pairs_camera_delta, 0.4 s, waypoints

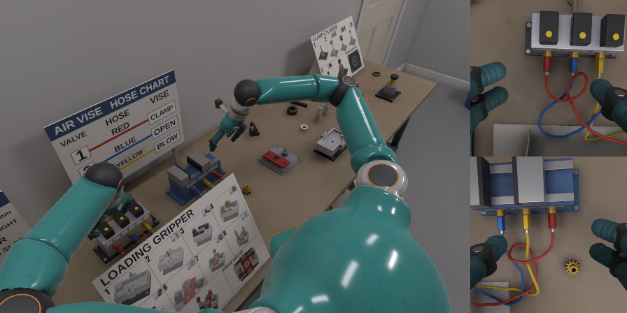R -41 -48 1041, -31 53 79, 67 -47 58, 70, tips 0 -44 144, 12 43 145, -12 43 145. L -323 163 814, -28 50 82, 69 -49 53, 70, tips 0 44 144, 12 -43 145, -12 -43 145. Base. Camera 884, -1 -74 -67

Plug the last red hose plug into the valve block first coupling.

done
